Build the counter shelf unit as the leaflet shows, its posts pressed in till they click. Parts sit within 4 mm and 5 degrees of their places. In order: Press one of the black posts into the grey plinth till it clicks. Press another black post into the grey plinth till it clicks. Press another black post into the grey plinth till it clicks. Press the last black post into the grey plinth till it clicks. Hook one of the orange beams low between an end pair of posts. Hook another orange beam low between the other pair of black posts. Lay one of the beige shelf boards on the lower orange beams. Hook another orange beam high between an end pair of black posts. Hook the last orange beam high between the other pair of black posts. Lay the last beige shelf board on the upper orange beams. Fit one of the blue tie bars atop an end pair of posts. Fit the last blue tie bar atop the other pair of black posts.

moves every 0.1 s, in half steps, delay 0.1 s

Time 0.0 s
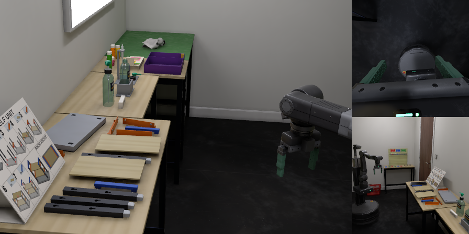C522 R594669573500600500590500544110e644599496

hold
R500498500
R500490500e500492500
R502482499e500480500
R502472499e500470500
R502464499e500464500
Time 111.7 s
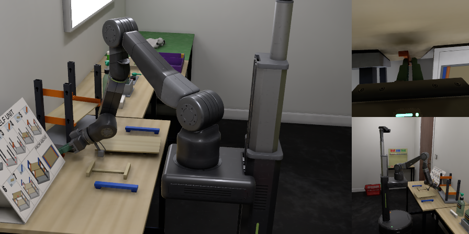C522 R386714683415553504495499400007e451590681

R502446497
R502434497
R501438498
R501462498
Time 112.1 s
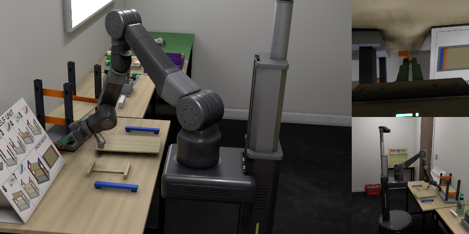C522 R386703683415553504495499400007e454581677

R501486498
hold
hold
hold
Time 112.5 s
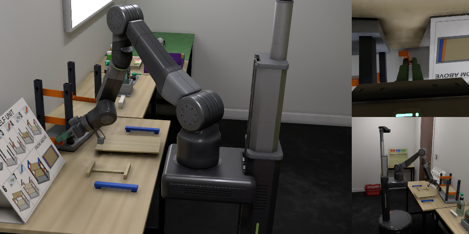C522 R386700683415553504495499400007e456577675

hold
R525496497500500503500
R552496495500502503500
R585502492
R605512485500502500500
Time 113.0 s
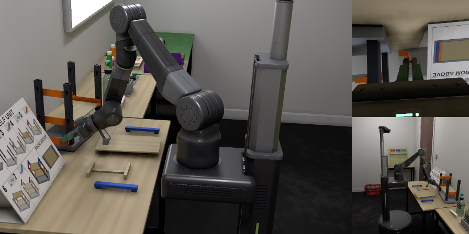C522 R394700683415552505494499400007e458576677

R612518483
R602520483498502499500
R573524488
R542530492500502500500
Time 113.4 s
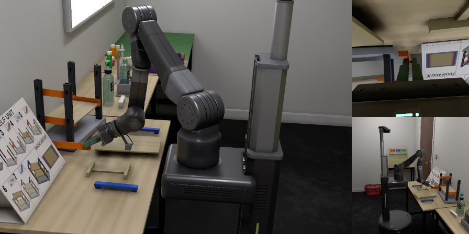C522 R416704680415553506493499400007e467579688

R516536495
R505536496
R501530498
R500522500
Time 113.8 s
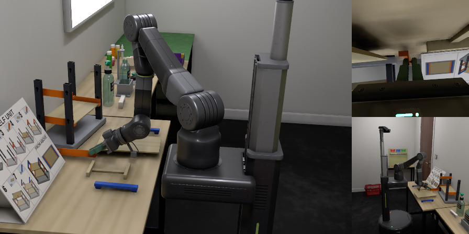C522 R419711679415553506492499400007e467588694

R501512498
hold
hold
R501498498500500500513
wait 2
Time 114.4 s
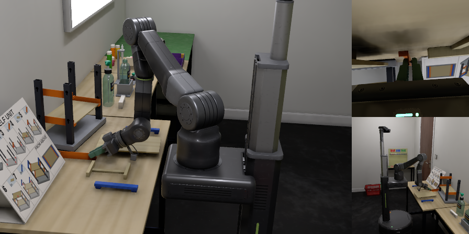C522 R419714679415553506492499400007e467591696

hold
hold
hold
R504488498
R510468497
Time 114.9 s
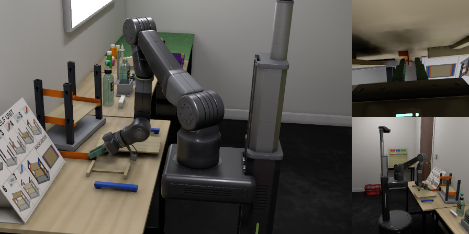C522 R419714679415553506492499400020e467591696

R515452497
R515446497
R512450494494496495500
R503460492486490489500
